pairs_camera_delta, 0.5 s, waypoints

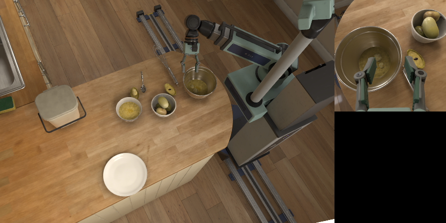R 114 -209 1389, -2 94 35, -99 3 -14, 55. Base. Camera 1306, 9 -41 -91

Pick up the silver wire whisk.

position x=+0 y=+1 z=+0 | base forward=+79 left=+2 turn_left=+0.0
